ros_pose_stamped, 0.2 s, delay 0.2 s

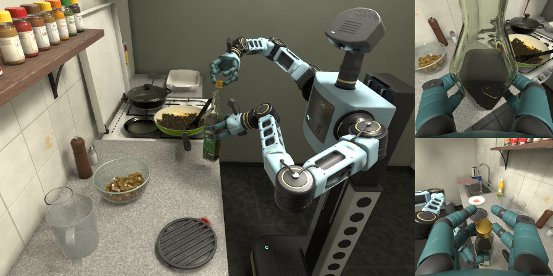R 475 -56 389, 36 90 -26, 93 -37 0, 22, tips 19 -19 131, 19 19 131, -19 21 131, -19 -21 131. L 487 -26 196, 76 -43 -49, -50 -87 -1, 54, tips 19 35 130, 19 -35 131, -19 -35 131, -19 35 131. Camera 546 878 713, -3 -85 -53, -100 1 4
right_pose: {position: {x: 0.4745, y: -0.0562, z: 0.3893}, orientation: {x: -0.657, y: -0.445, z: -0.503, w: 0.343}}
right_gripper: {position: 0.0223}
right_thumb: {thumb_x: 0.0186, thumb_y: -0.0191, thumb_z: 0.1312}
right_index: {index_x: 0.0186, index_y: 0.0194, index_z: 0.1311}
right_middle: {middle_x: -0.0186, middle_y: 0.0211, middle_z: 0.1314}
right_ring: {ring_x: -0.0186, ring_y: -0.0210, ring_z: 0.1314}
left_pose: {position: {x: 0.4867, y: -0.0260, z: 0.1961}, orientation: {x: 0.834, y: -0.225, z: 0.487, w: 0.125}}
left_gripper: {position: 0.0537}
left_thumb: {thumb_x: 0.0186, thumb_y: 0.0349, thumb_z: 0.1304}
left_index: {index_x: 0.0186, index_y: -0.0350, index_z: 0.1312}
left_middle: {middle_x: -0.0186, middle_y: -0.0348, middle_z: 0.1311}
left_ring: {ring_x: -0.0186, ring_y: 0.0355, ring_z: 0.1307}

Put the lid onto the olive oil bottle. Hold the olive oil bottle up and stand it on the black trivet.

right_pose: {position: {x: 0.4841, y: -0.0320, z: 0.3803}, orientation: {x: -0.631, y: -0.426, z: -0.537, w: 0.364}}
right_gripper: {position: 0.0220}
right_thumb: {thumb_x: 0.0186, thumb_y: -0.0193, thumb_z: 0.1312}
right_index: {index_x: 0.0186, index_y: 0.0192, index_z: 0.1316}
right_middle: {middle_x: -0.0186, middle_y: -0.0029, middle_z: 0.1214}
right_ring: {ring_x: -0.0186, ring_y: 0.0025, ring_z: 0.1214}
left_pose: {position: {x: 0.4859, y: -0.0258, z: 0.1978}, orientation: {x: 0.834, y: -0.225, z: 0.488, w: 0.125}}
left_gripper: {position: 0.0390}
left_thumb: {thumb_x: 0.0186, thumb_y: 0.0019, thumb_z: 0.1194}
left_index: {index_x: 0.0186, index_y: 0.0144, index_z: 0.1072}
left_middle: {middle_x: -0.0186, middle_y: 0.0146, middle_z: 0.1071}
left_ring: {ring_x: -0.0186, ring_y: -0.0144, ring_z: 0.1080}
